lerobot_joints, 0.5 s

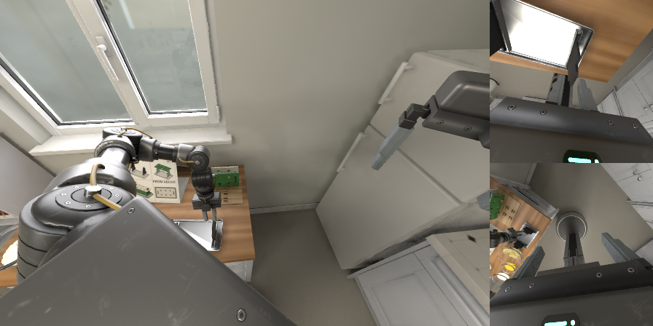R joints 161 10 -122 113 -44 58 -163, 378 -84 664, 0 0 -100, 0 -100 0, 110. L joints 53 64 -84 115 -71 -7 -4, 302 353 160, -24 -22 -94, 64 -77 2, 26. Torso joints 921. Base. Head 34 46. Camera 117 46 838, 58 39 -72, 57 -83 0
{"right_j1.pos": 160.8, "right_j2.pos": 10.4, "right_j3.pos": -122.0, "right_j4.pos": 112.6, "right_j5.pos": -43.7, "right_j6.pos": 57.8, "right_j7.pos": -163.1, "right_grip.pos": 100, "left_j1.pos": 52.7, "left_j2.pos": 63.5, "left_j3.pos": -84.0, "left_j4.pos": 115.0, "left_j5.pos": -70.8, "left_j6.pos": -6.8, "left_j7.pos": -4.5, "left_grip.pos": 23, "t1.pos": 920.8, "forward.pos": 0.0, "left.pos": 0.0, "turn_left.pos": 0.0, "pan.pos": 34.4, "tilt.pos": 45.7}

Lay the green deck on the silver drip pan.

{"right_j1.pos": 160.8, "right_j2.pos": 10.4, "right_j3.pos": -122.0, "right_j4.pos": 112.6, "right_j5.pos": -43.7, "right_j6.pos": 57.8, "right_j7.pos": -163.1, "right_grip.pos": 100, "left_j1.pos": 54.3, "left_j2.pos": 71.9, "left_j3.pos": -78.5, "left_j4.pos": 115.8, "left_j5.pos": -66.7, "left_j6.pos": -2.5, "left_j7.pos": 9.3, "left_grip.pos": 26, "t1.pos": 920.7, "forward.pos": 0.0, "left.pos": 0.0, "turn_left.pos": 0.0, "pan.pos": 34.3, "tilt.pos": 45.6}
